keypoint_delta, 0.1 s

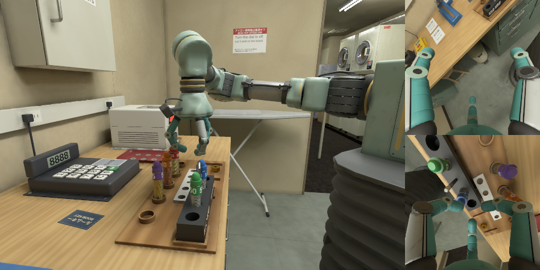R -22 170 518, 1 100 0, -40 0 92, 35, tips 0 -26 132, 22 13 132, -22 12 132. L 263 43 70, -68 68 27, 41 4 91, 142, tips 0 82 147, 71 -41 147, -71 -41 147. Base. Camera 308, 0 23 97, 100 0 0

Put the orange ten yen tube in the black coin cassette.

R450495544496499495503499507t500500500i500500500m500500500 L500500500500500500500500500 B500500500
